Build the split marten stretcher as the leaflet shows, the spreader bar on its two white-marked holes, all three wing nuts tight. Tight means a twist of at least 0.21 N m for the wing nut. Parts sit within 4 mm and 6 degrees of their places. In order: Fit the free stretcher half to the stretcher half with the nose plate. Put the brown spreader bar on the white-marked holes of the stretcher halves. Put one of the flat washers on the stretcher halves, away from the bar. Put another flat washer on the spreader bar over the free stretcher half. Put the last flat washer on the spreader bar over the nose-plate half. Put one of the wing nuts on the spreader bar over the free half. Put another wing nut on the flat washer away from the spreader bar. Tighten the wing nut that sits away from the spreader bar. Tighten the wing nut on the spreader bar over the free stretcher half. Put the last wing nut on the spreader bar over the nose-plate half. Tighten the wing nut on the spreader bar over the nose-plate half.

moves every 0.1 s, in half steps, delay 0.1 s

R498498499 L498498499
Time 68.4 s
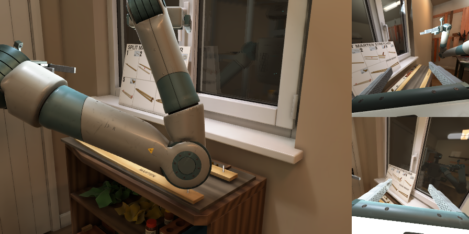C515 R494495487510513599599500490128e509565402 L392535549597507475475493403128e291600536

B502502495
B507507481
B514513463
B521518448
R495498504 B525522439
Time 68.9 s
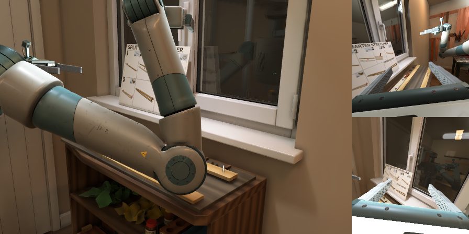C515 R497495481518513598598500482128e506565397 L400534550594507468468493405128e296600542

B527524435
B526523436
B522519444
B516514457
B509508475
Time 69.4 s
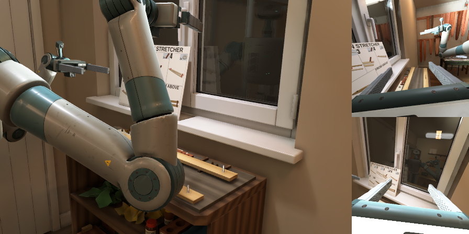C515 R503495465538513591592500461128e493565379 L423535554585507448448493415128e321600568

hold
hold
hold
hold
hold
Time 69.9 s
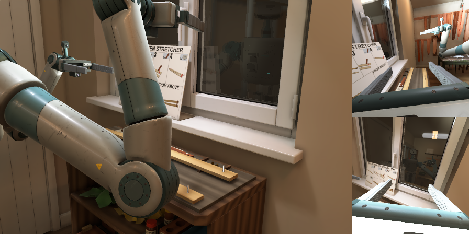C515 R503495461541513590591500459128e490565376 L426534552584507446446493416128e326600572

hold
hold
hold
R495508510 L494504500
R497522524 L490514503
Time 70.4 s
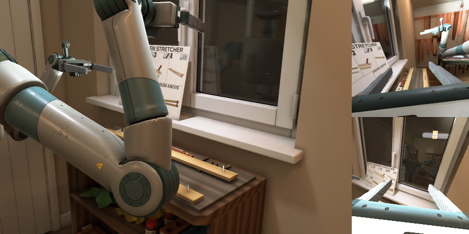C515 R503495462541513590591500459128e491565376 L426534553584507446446493416128e326600572

R496550549496498499500 L485530506500498506500
R496574572489494499496 L479546508501494512500
R496598593480488496500 L474564510502486527500
R497614603469480495490 L470578511504478541500
R496624607460472493500 L470582511505470551500
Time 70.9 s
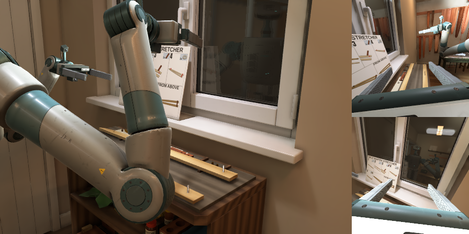C515 R503508474538519591593496462115e489571380 L423543554585515450451489414128e320601571

R494632606453466491487e512496526 L472582510504466557500e458462540
R493636602449460490500e520484534 L474576510504462557500e476458540
R489640597445454491486e527480548 L476574509504460555500
R487642591443448492500e531476562 L476570509506458555500
R482644589443444492486e532482580 L476570509507456552500
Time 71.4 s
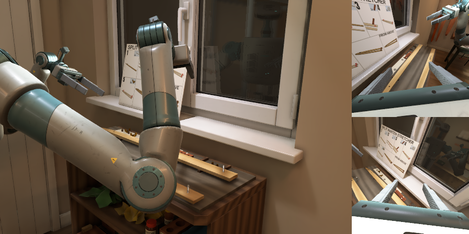C515 R503535496516547587598483491088e491571386 L419559556583549472480478405128e312595578

R481646583446440493500e528488594 L478568509508454550500e537452539
R477646578448438494489e522496608 L478570509508452550500e536440546
R473646573451436498500e515502613 L478570509510452547500e536426550
R470646567456436498495e507508617 L476574509509450545500e541422548
R466646560461438501500e498514613 L476578509512450542500e547430540
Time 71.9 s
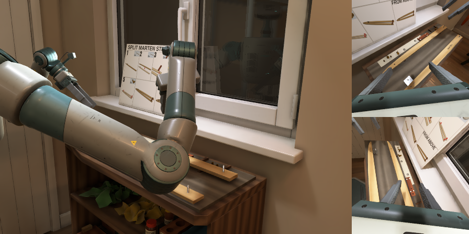C515 R499565512486575564591484539058e496569404 L415574558565576500519483403128e318584586

R464646554466442504500e490520607 L476582509514450540500e555440532
R464640546472452504500 L478576509512458532500e542454521
R466630539478462504500 L481568506509470522500e525466515
R473602529486476502500 L485550505506482513500e504474513
R480572518 L488534501e495482510
